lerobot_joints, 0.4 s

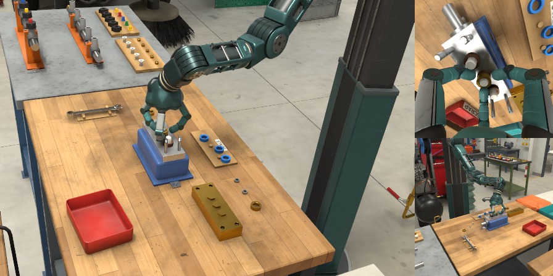R joints -36 34 63 -39 -87 -103, 523 240 92, 1 1 -100, -75 66 0, 34, tips 0 -25 137, 22 13 136, -22 13 137. Torso joints 837. Base. Camera 582 1321 807, -14 -82 -55, -99 10 9
{"j1.pos": -36.3, "j2.pos": 33.6, "j3.pos": 63.0, "j4.pos": -38.9, "j5.pos": -87.0, "j6.pos": -103.3, "grip.pos": 23, "thumb_x.pos": 0.0, "thumb_y.pos": -25.0, "thumb_z.pos": 136.7, "index_x.pos": 21.9, "index_y.pos": 12.6, "index_z.pos": 136.5, "middle_x.pos": -22.1, "middle_y.pos": 12.7, "middle_z.pos": 136.7, "t1.pos": 837.4, "forward.pos": 0.0, "left.pos": 0.0, "turn_left.pos": 0.0}

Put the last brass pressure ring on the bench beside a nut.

{"j1.pos": -36.3, "j2.pos": 33.6, "j3.pos": 63.0, "j4.pos": -38.9, "j5.pos": -86.9, "j6.pos": -103.3, "grip.pos": 16, "thumb_x.pos": 0.0, "thumb_y.pos": -20.0, "thumb_z.pos": 136.7, "index_x.pos": 17.9, "index_y.pos": 9.7, "index_z.pos": 136.5, "middle_x.pos": -17.1, "middle_y.pos": 9.7, "middle_z.pos": 136.7, "t1.pos": 837.4, "forward.pos": -0.1, "left.pos": 0.0, "turn_left.pos": 0.0}
